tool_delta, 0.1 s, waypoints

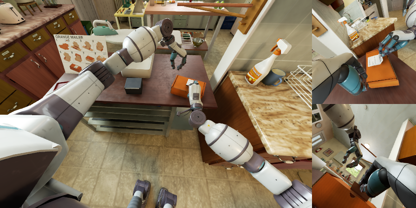R 242 512 508, 18 45 88, 0 -89 45, 0, tips 20 47 153, 30 60 154, 6 60 154. L 147 461 651, -4 100 -2, -100 -4 6, 12, tips 21 -42 153, 30 -74 154, 6 -75 154. Base. Head 18 55. Camera 624, 0 82 57, 100 0 0

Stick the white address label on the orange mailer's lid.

R500500500t502505498i499497499m500500500 L536427511488504510501t500501500i500500500m500500500 B500500500 E501499
